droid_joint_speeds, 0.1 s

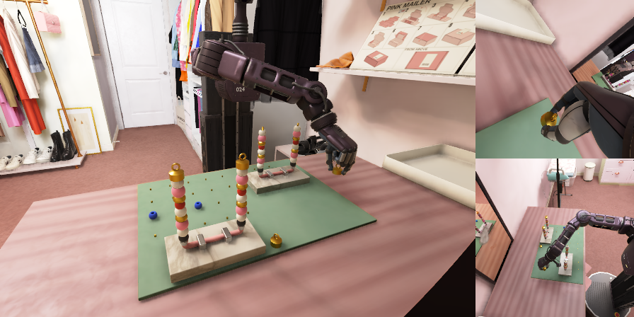R joints 94 16 -111 76 68 -44 52, 615 27 104, 1 0 -100, 92 40 1, 12, tips 13 21 105, 13 54 106, 5 37 57, -8 34 51, -18 34 46. Torso joints 660. Base. Camera 992 -435 370, -83 38 -41, 41 91 1

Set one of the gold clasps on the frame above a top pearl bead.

[0.41, 0.52, 0.06, 0.86, 0.38, 0.00, -0.53, 1.00, -0.001, 0.011, -0.001, 0.000, -0.011, -0.010, 0.000, 0.000, 0.000, 0.008, 0.003, -0.012, 0.000, 0.010, -0.010, 0.000, 0.000, 0.000, 0.00]
